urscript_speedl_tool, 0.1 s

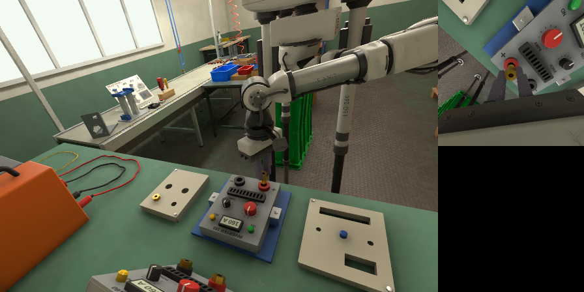R 58 372 455, 0 100 0, -82 0 -57, 21. Camera 468, -9 50 86, 98 17 0

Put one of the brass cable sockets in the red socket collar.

speedl(in_tool([0.003, 0.009, 0.038, 0.00, 0.00, 0.00]), a=5)
rq_move(255)
